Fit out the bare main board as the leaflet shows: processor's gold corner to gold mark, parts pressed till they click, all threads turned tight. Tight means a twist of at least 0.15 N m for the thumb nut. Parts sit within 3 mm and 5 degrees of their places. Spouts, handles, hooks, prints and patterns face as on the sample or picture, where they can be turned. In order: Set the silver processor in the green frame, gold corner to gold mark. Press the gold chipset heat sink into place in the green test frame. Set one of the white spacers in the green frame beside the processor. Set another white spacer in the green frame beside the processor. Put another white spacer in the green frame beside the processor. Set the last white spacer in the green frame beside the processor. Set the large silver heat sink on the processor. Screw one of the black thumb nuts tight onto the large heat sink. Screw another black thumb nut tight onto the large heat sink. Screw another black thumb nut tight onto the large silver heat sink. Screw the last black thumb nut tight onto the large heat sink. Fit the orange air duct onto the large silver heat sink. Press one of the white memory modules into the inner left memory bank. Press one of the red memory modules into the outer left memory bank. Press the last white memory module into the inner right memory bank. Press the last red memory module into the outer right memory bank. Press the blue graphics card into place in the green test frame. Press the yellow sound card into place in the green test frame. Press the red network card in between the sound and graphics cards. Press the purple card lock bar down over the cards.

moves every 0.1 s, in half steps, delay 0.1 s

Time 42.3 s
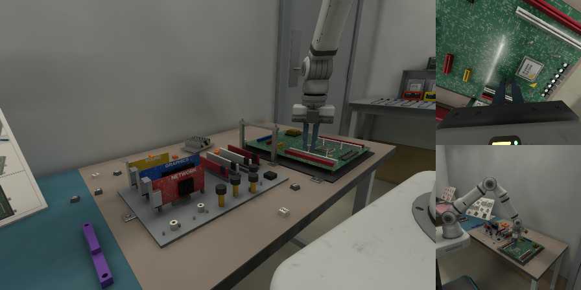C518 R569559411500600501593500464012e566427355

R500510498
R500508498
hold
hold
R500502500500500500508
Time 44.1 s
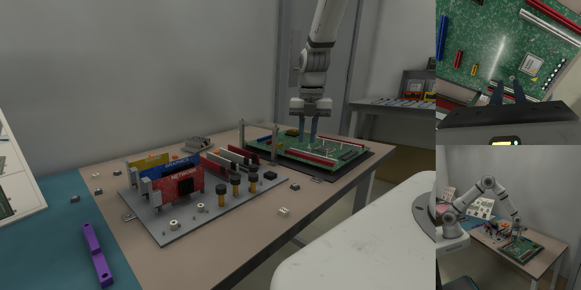C518 R566553411500600501593501464020e563421350

R385400472
R375410468
R373438468
R371466468
R371496470
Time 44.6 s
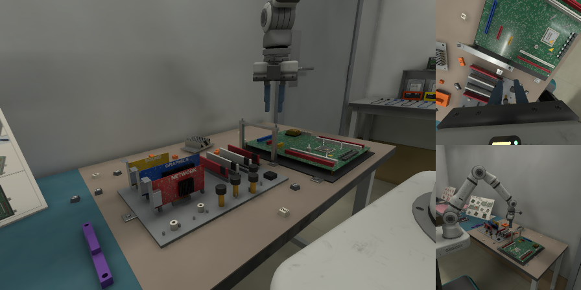C518 R535527403500600502593501464023e550408333

R371518470
R373548468
R373574468
R375594468
R383602469
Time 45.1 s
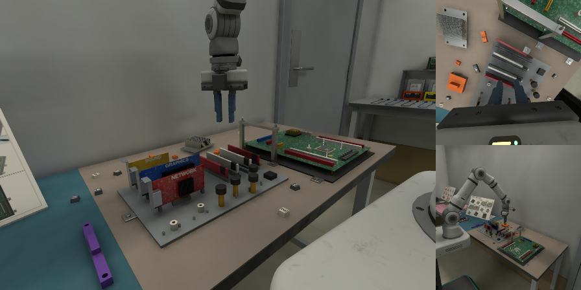C518 R500534394500600501593500464023e532413334

R408594477
R435580485
R465554491500500502500
R486528496
R498510500
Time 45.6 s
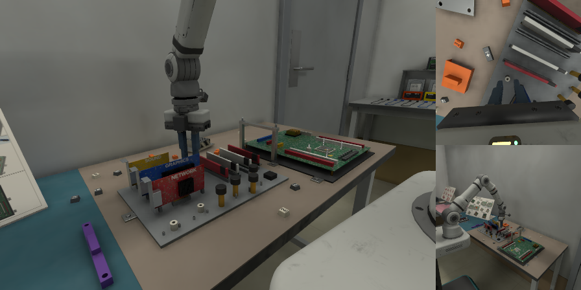C518 R479556389500600501593500464023e515427340

hold
hold
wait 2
R500502500
R500506500
R500516500
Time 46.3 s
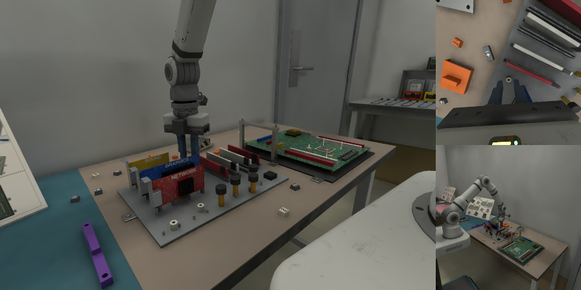C518 R478558389499600501593501464023e515428341

R500524500
R500528500
R500526498
R502518498
R500510500
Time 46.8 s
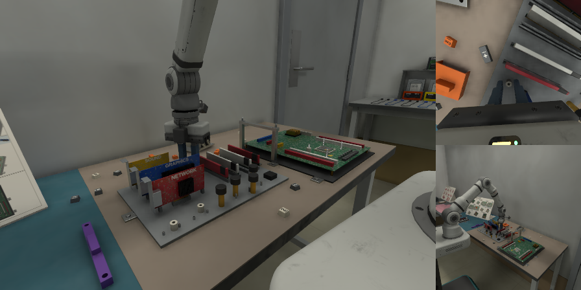C518 R478564389499600501593501464023e513432343

R500504500
hold
R500500500500500500486
hold
hold
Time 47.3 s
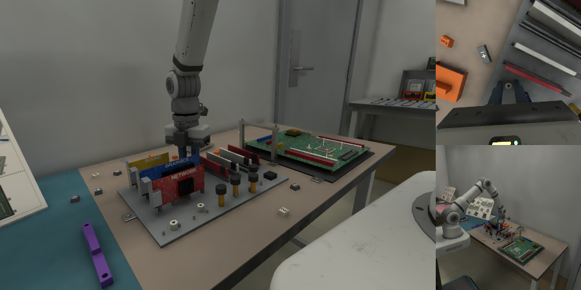C518 R478565389499600501593501464023e513433344

hold
hold
hold
R502490500
R504478501
R518458501
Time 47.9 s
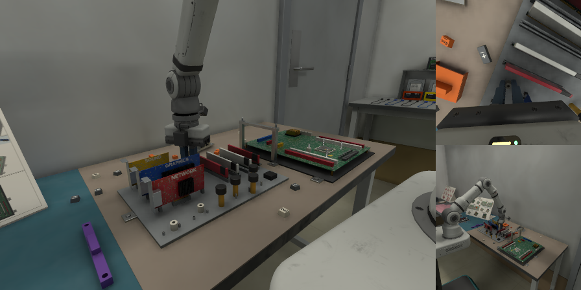C518 R478565389499600501593501464012e513432344

R536440503
R564438507
R587450510
R607472513
R617488514
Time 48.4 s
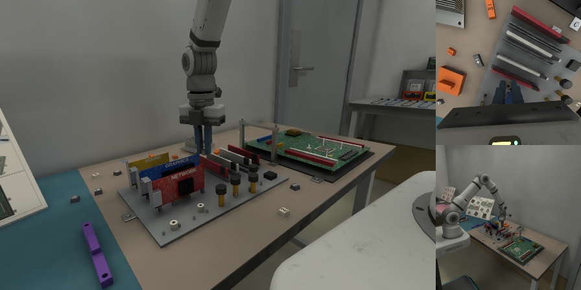C518 R491551390499600501593501464012e524422340

R621498515
R621500513
R621500513
R621498513
R621500515
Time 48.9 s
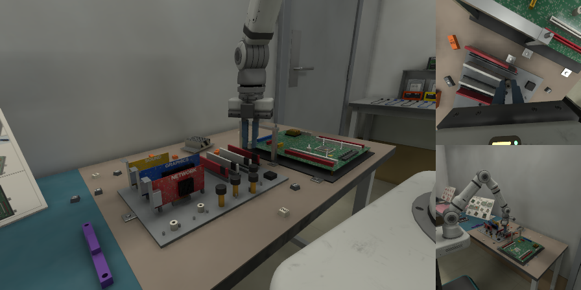C518 R524550394499600501593501464012e541416342

R621500515
R619500515
R619500513
R617500514
R609500513
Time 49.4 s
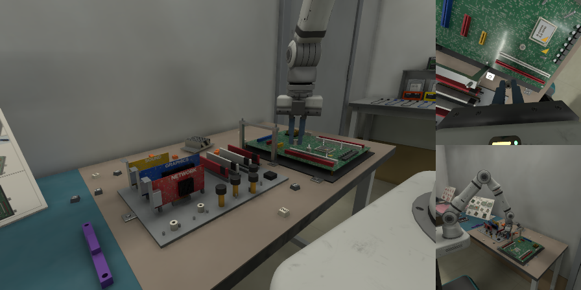C518 R556550398499600501593501464012e559416344

R587506510
R564512507
R536516505
R514516502
R502510500
